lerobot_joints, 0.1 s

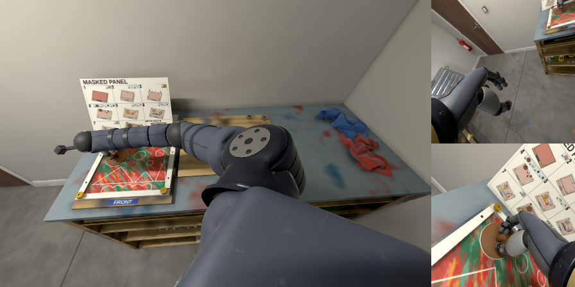R joints 57 26 -59 63 20 -81 81, 689 -282 916, 0 0 -100, 67 -74 1, 27, tips 15 26 125, 23 68 126, 7 68 125, -10 42 60, -22 41 54. L joints 72 108 -50 110 112 -74 -14, 376 482 1241, 0 0 -100, -94 34 0, 34, tips 15 -22 124, 24 -72 126, 6 -71 125, -10 -40 66, -22 -39 60. Torso joints 789. Base. Head -66 49. Camera 82 -71 1497, 27 -60 -75, -91 -41 0
{"right_j1.pos": 56.6, "right_j2.pos": 25.8, "right_j3.pos": -59.3, "right_j4.pos": 63.3, "right_j5.pos": 20.4, "right_j6.pos": -81.1, "right_j7.pos": 81.0, "right_grip.pos": 28, "right_thumb_x.pos": 15.3, "right_thumb_y.pos": 25.7, "right_thumb_z.pos": 124.5, "right_index_x.pos": 23.4, "right_index_y.pos": 68.2, "right_index_z.pos": 125.8, "right_middle_x.pos": 6.7, "right_middle_y.pos": 67.6, "right_middle_z.pos": 125.4, "right_ring_x.pos": -10.3, "right_ring_y.pos": 41.6, "right_ring_z.pos": 59.9, "right_little_x.pos": -22.3, "right_little_y.pos": 40.7, "right_little_z.pos": 54.0, "left_j1.pos": 71.9, "left_j2.pos": 107.8, "left_j3.pos": -49.8, "left_j4.pos": 109.7, "left_j5.pos": 112.5, "left_j6.pos": -73.5, "left_j7.pos": -13.7, "left_grip.pos": 35, "left_thumb_x.pos": 14.9, "left_thumb_y.pos": -22.5, "left_thumb_z.pos": 124.0, "left_index_x.pos": 23.7, "left_index_y.pos": -71.7, "left_index_z.pos": 125.7, "left_middle_x.pos": 6.3, "left_middle_y.pos": -71.3, "left_middle_z.pos": 125.2, "left_ring_x.pos": -9.7, "left_ring_y.pos": -40.0, "left_ring_z.pos": 65.9, "left_little_x.pos": -21.6, "left_little_y.pos": -38.8, "left_little_z.pos": 59.9, "t1.pos": 789.0, "forward.pos": 0.0, "left.pos": 0.0, "turn_left.pos": 0.0, "pan.pos": -66.0, "tilt.pos": 49.0}

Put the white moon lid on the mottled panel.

{"right_j1.pos": 56.7, "right_j2.pos": 25.9, "right_j3.pos": -59.2, "right_j4.pos": 63.6, "right_j5.pos": 20.4, "right_j6.pos": -81.5, "right_j7.pos": 80.9, "right_grip.pos": 28, "right_thumb_x.pos": 15.4, "right_thumb_y.pos": 25.8, "right_thumb_z.pos": 124.5, "right_index_x.pos": 23.5, "right_index_y.pos": 68.0, "right_index_z.pos": 125.9, "right_middle_x.pos": 6.6, "right_middle_y.pos": 68.1, "right_middle_z.pos": 125.4, "right_ring_x.pos": -10.2, "right_ring_y.pos": 40.7, "right_ring_z.pos": 64.6, "right_little_x.pos": -21.2, "right_little_y.pos": 39.5, "right_little_z.pos": 58.0, "left_j1.pos": 71.9, "left_j2.pos": 107.9, "left_j3.pos": -49.8, "left_j4.pos": 109.7, "left_j5.pos": 112.5, "left_j6.pos": -73.5, "left_j7.pos": -13.7, "left_grip.pos": 36, "left_thumb_x.pos": 15.1, "left_thumb_y.pos": -22.3, "left_thumb_z.pos": 124.0, "left_index_x.pos": 23.8, "left_index_y.pos": -72.2, "left_index_z.pos": 125.7, "left_middle_x.pos": 6.3, "left_middle_y.pos": -70.5, "left_middle_z.pos": 125.2, "left_ring_x.pos": -9.8, "left_ring_y.pos": -40.2, "left_ring_z.pos": 65.5, "left_little_x.pos": -21.4, "left_little_y.pos": -38.8, "left_little_z.pos": 60.0, "t1.pos": 789.0, "forward.pos": 0.0, "left.pos": 0.0, "turn_left.pos": 0.0, "pan.pos": -66.0, "tilt.pos": 49.0}
